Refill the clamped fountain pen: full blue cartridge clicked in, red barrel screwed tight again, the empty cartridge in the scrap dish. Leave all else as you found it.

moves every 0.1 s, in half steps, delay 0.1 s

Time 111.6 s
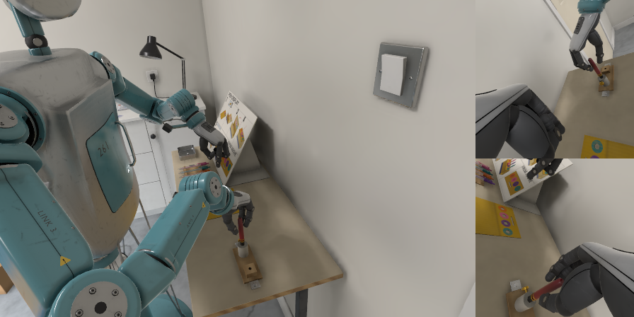C528 R495624393504600505553494584020t516530625i524564625m507564625e457574302 L479607447507600496412508546000t521456580i517452624m506456574e413581517

R504498499501418503500
R506498500501416503500
R504498501502414501500
R501498503502404501500
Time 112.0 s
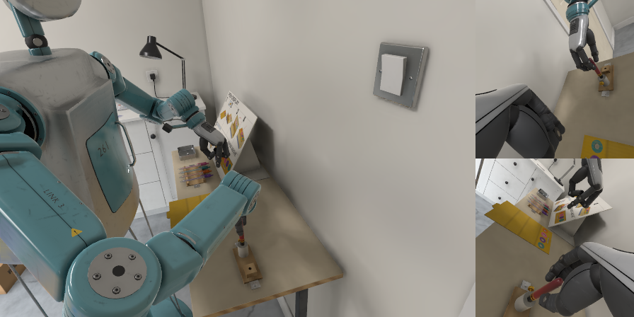C528 R496624393500600506495494600020t516530625i524564625m507564625e466565305 L479607447507600497412508546000t521456580i517452624m506456574e413581517

R501498504502390501500
R501498504500382500500
R501498504500382500500
R501500504498382499500
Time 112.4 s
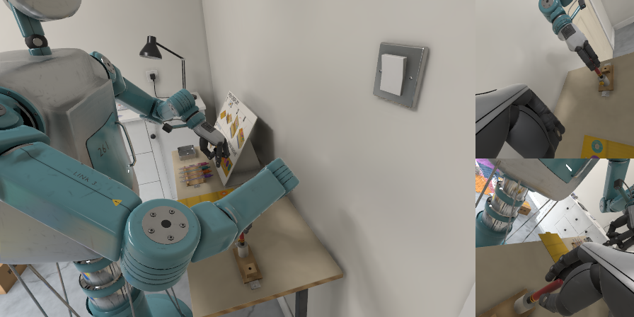C528 R496624393495600506426493567020t516530625i524564625m507564625e475565324 L479607447507600497412508546000t521456580i517452624m506456574e413581517

R499500502498382499500e519468632
R499500502496382499500
R501500503497388497500
R499500502498426499500e498482554
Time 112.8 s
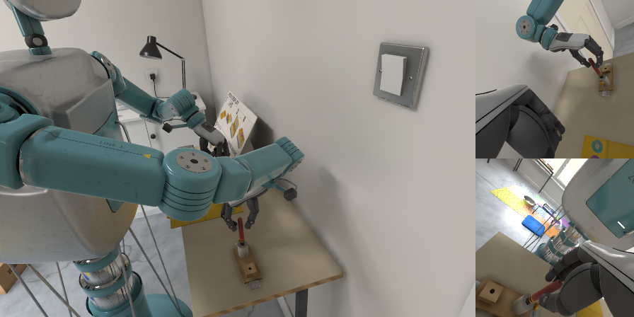C528 R496623394493600500401493486020t516530625i524564625m507564625e479559351 L479606447507600497412508546000t521456580i517452624m506456574e413581517

R500500500498470499500
hold
hold
R499500502498502499500t499503500i500497500m500498500
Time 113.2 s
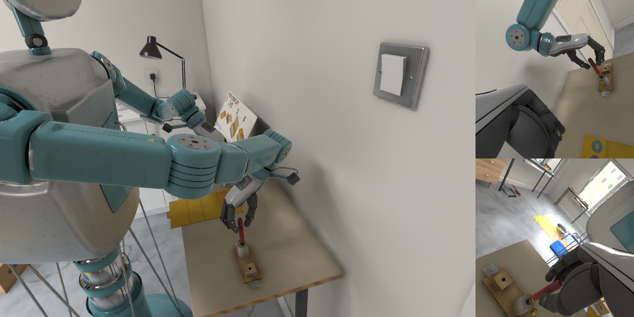C528 R496623394493600497411493454020t516530625i524564625m507564625e479557358 L479607447507600496412508546000t521456580i517452624m506456574e413581517

R499500502498504499500t499506500i500495500m500495500
R500500500500504500500i500495500
R500500500500506500500t500506500i500494500m500495500
R500500500500510500500t500506500i500494500m500495500
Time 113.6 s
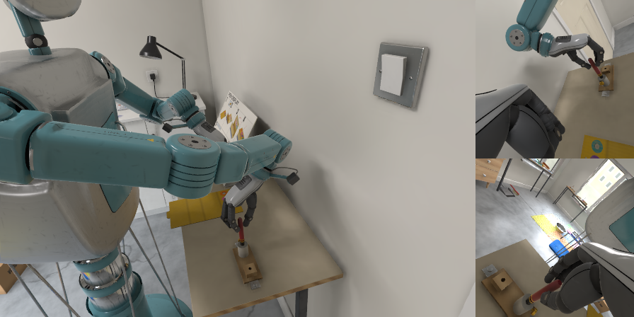C528 R496623394494600496411493456011t515534625i524560626m507560625e479557358 L479607447507600496412508546000t521456580i517452624m506456574e413581517

R500500500500518500500t500501500i500494500m500495500
R501500498500546500500t500503499i499498500m499499500
R501502498501578498500t501507497i499497498m499498498
R501502496501600498500t502512496i499496498m499497498e504516406
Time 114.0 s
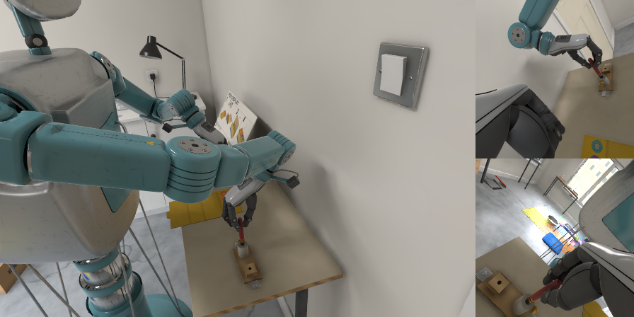C528 R496623394493600497404493473007t514535625i525556626m507557626e480558355 L479607447507600496412508546000t521456580i517452624m506456574e413581517

R499502496500612500500t502513496i499494498m500495498
R499500497502616501500
R497500497502616501500i498494498m500496498e469518366
R497500497502618501500
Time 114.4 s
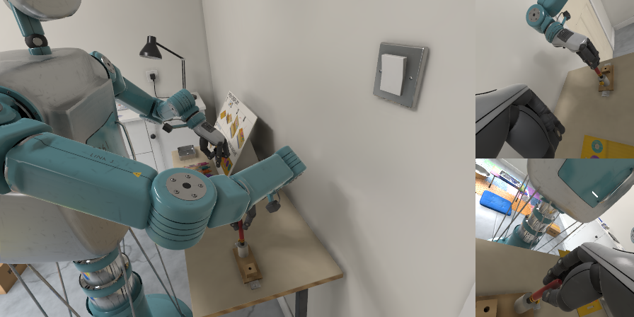C528 R496624394495600503414494551005t514537624i525556626m506556625e478563331 L479607447507600496412508546000t521456580i517452624m506456574e413581517

R497502497500616500500
R497502497501606498500
R496502499501594498500
R496502501503586499500e457522455
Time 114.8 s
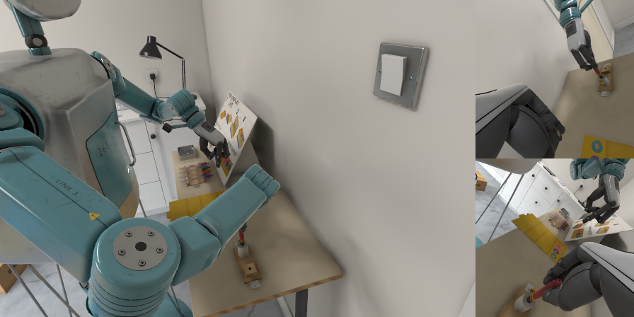C528 R496624393499600506481494598004t514538624i524557626m506557625e468564307 L479606447507600496412508546000t521456580i517452624m506456574e413581517

R495502502503584499500e441562475
R495502502503586499500e439578493
R497502503500596500500
R497502503500608500500
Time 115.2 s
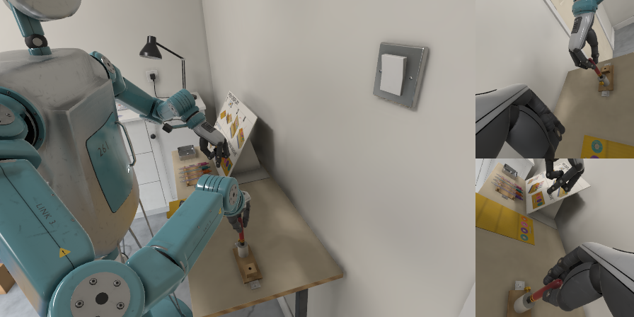C528 R495624393503600506543493590004t514538624i524557626m506557625e457573301 L479607447507600496412508546000t521456580i517452624m506456574e413581517

R499500504499616497500
R501500504499620497500
R501500503499620497500
R501500503499620497500
